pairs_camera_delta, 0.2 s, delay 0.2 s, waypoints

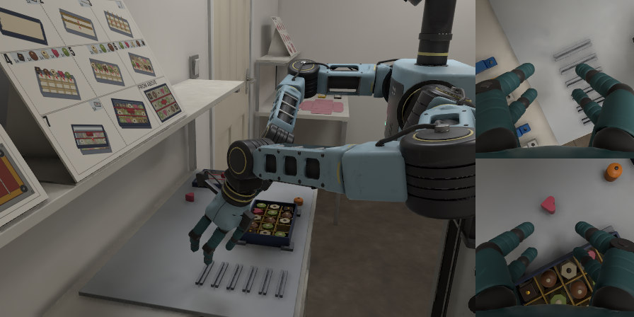R -2 107 1122, -43 68 60, 65 -24 72, 48, tips 19 -32 131, 19 32 131, -19 32 131, -19 -32 131. L -48 170 814, -33 77 54, 62 -25 74, 48, tips 19 32 131, 19 -32 131, -19 -32 131, -19 32 131. Base. Camera 1364, 1 -95 -32

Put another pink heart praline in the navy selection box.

R: position x=-50 y=-17 z=+47 rotation rx=+3.0 ry=-0.1 rz=+3.6 grip=-1 thumb thumb_x=+0 thumb_y=+0 thumb_z=+0 index index_x=+0 index_y=+0 index_z=+0 middle middle_x=+0 middle_y=-1 middle_z=-1 ring ring_x=+0 ring_y=+0 ring_z=+0 | L: position x=+0 y=+0 z=+0 rotation rx=-0.2 ry=-0.3 rz=+0.0 grip=+1 index index_x=+0 index_y=-1 index_z=+0 middle middle_x=+0 middle_y=+0 middle_z=-1 ring ring_x=+0 ring_y=+0 ring_z=-1 | base forward=+0 left=+0 turn_left=+0.0
